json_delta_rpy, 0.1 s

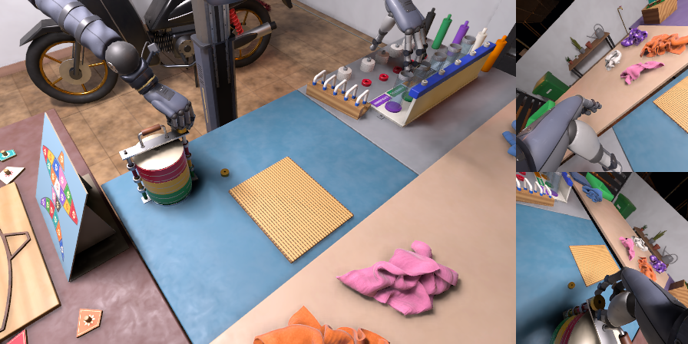R 392 -374 227, 0 0 -100, 78 62 0, 10, tips 7 29 125, 25 62 125, 7 45 69, -10 42 62, -22 41 56. L 630 126 393, 0 0 -100, -100 0 0, 96, tips 15 12 123, 21 -106 124, 4 -106 125, -13 -107 122, -28 -104 102. Base. Camera 1056 -576 818, -53 37 -76, 56 83 1

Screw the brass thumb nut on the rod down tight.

{"right": {"grip": 0.00, "thumb": {"thumb_x": 1.4, "thumb_y": 0.3, "thumb_z": -0.5}, "index": {"index_x": -1.1, "index_y": -0.2, "index_z": 0.1}}}
